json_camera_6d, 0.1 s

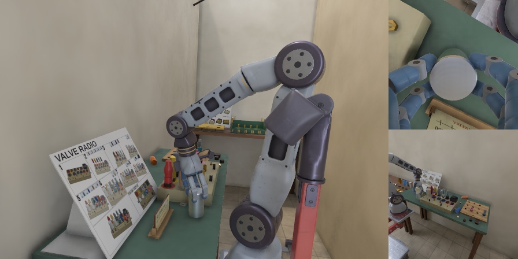R 7 221 857, 19 95 26, 35 18 -92, 35, tips 18 -26 146, 18 25 146, -18 26 146, -18 -26 146. Base. Camera 426, 4 -98 -18
{"arm": {"position": [0.007, 0.221, 0.857], "rotation": [0.919, -0.263, 0.295, 0.347, 0.179, -0.921], "gripper": 0.035, "thumb": [0.018, -0.026, 0.146], "index": [0.018, 0.025, 0.146], "middle": [-0.018, 0.026, 0.146], "ring": [-0.018, -0.026, 0.146]}, "base": [0.000, 0.000, 0.000]}

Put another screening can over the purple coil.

{"arm": {"position": [0.007, 0.210, 0.856], "rotation": [0.919, -0.263, 0.295, 0.347, 0.180, -0.921], "gripper": 0.020, "thumb": [0.018, -0.012, 0.141], "index": [0.018, 0.004, 0.139], "middle": [-0.018, 0.005, 0.139], "ring": [-0.018, -0.005, 0.139]}, "base": [0.000, 0.000, 0.000]}
